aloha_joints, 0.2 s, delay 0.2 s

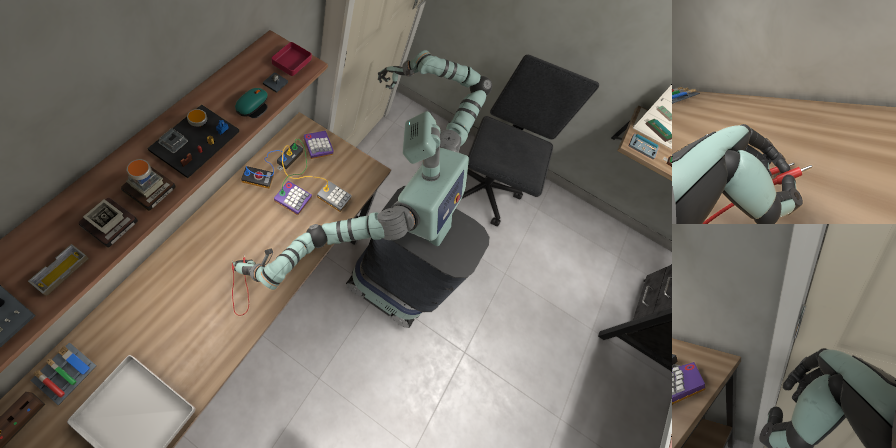R joints 102 114 -56 118 126 -67 78, 515 -302 242, 11 52 -85, 98 -21 0, 14, tips 14 21 91, 14 58 92, 5 36 63. L joints 70 38 88 81 50 -131 33, 520 639 41, 44 -45 -78, -72 -70 0, 0, tips 15 -29 90, 16 -45 92, 6 -37 52. Torso joints 99. Base. Camera 34 1025 1533, 18 -44 -88, -82 -56 12
[1.215, 0.668, 1.540, 1.413, 0.878, -2.294, 0.569, 0.00, 0.015, -0.029, 0.090, 0.016, -0.045, 0.092, 0.006, -0.037, 0.052, 1.773, 1.986, -0.986, 2.067, 2.205, -1.174, 1.364, 0.17, 0.014, 0.021, 0.091, 0.014, 0.058, 0.092, 0.005, 0.036, 0.063, 0.099, 0.000, 0.000, 0.000]

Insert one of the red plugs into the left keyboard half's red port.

[1.225, 0.670, 1.539, 1.411, 0.879, -2.295, 0.576, 0.01, 0.017, -0.043, 0.082, 0.018, -0.032, 0.083, 0.006, -0.037, 0.052, 1.775, 1.985, -0.983, 2.066, 2.207, -1.177, 1.366, 0.17, 0.014, 0.021, 0.090, 0.014, 0.058, 0.092, 0.005, 0.036, 0.063, 0.099, 0.000, 0.000, 0.001]
